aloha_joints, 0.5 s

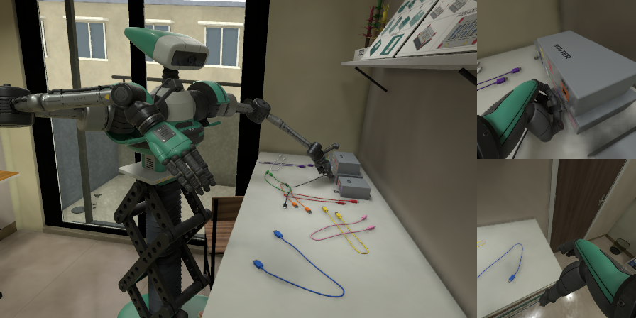R joints 68 106 -51 127 94 -54 57, 415 -336 321, 15 44 -88, 94 -34 0, 96, tips 15 -12 123, 21 106 124, 4 106 125, -13 107 122, -28 104 102. L joints 69 76 -100 63 45 -49 139, 444 733 20, 46 16 -87, 33 -94 1, 4, tips 16 -34 106, 19 -59 108, 6 -45 63, -10 -43 56, -22 -42 51. Torso joints 341. Base. Camera 851 -860 568, -50 81 -29, 84 54 5
[1.206, 1.320, -1.747, 1.096, 0.777, -0.848, 2.430, 0.04, 0.016, -0.034, 0.106, 0.019, -0.059, 0.108, 0.006, -0.045, 0.063, -0.010, -0.043, 0.056, -0.022, -0.042, 0.051, 1.181, 1.849, -0.896, 2.221, 1.637, -0.941, 0.989, 1.00, 0.015, -0.012, 0.123, 0.021, 0.106, 0.124, 0.004, 0.106, 0.125, -0.013, 0.107, 0.122, -0.028, 0.104, 0.102, 0.341, 0.000, 0.000, 0.000]

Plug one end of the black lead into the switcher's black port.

[1.204, 1.279, -1.742, 1.050, 0.789, -0.868, 2.433, 0.00, 0.021, -0.051, 0.097, 0.022, -0.043, 0.098, 0.006, -0.045, 0.063, -0.010, -0.043, 0.056, -0.021, -0.042, 0.052, 1.178, 1.841, -0.894, 2.217, 1.632, -0.945, 0.992, 1.00, 0.015, -0.012, 0.123, 0.021, 0.106, 0.124, 0.004, 0.106, 0.125, -0.013, 0.107, 0.122, -0.028, 0.104, 0.102, 0.341, 0.000, 0.000, 0.000]
